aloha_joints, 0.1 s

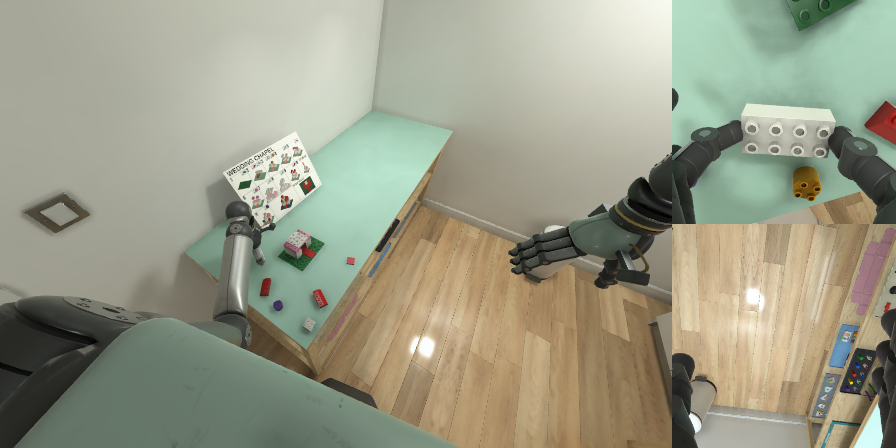R joints -39 134 40 112 -70 27 55, 491 -317 400, 0 0 -100, 0 100 0, 126, tips 0 -75 145, 23 74 147, 0 74 147, -23 74 147. L joints 12 8 28 86 5 -100 12, 481 479 61, 0 0 -100, -69 -73 0, 57, tips 0 40 145, 23 -78 145, 0 -34 146, -23 -81 144. Torso joints 856. Base. Head 20 49. Camera 128 27 799, 62 22 -76, 34 -94 0
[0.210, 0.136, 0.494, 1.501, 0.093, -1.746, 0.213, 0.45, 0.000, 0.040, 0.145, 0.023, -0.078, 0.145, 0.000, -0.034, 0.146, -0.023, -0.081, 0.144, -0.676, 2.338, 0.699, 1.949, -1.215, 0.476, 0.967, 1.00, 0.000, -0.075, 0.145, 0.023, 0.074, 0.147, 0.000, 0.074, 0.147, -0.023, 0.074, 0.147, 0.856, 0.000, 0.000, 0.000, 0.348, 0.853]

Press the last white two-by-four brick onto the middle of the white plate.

[0.248, 0.150, 0.396, 1.505, 0.165, -1.792, 0.355, 0.34, 0.000, 0.015, 0.139, 0.023, -0.078, 0.145, 0.000, 0.003, 0.133, -0.023, -0.078, 0.145, -0.677, 2.338, 0.699, 1.948, -1.215, 0.477, 0.966, 1.00, 0.000, -0.075, 0.145, 0.023, 0.074, 0.147, 0.000, 0.074, 0.147, -0.023, 0.074, 0.147, 0.856, 0.000, 0.000, 0.000, 0.347, 0.853]
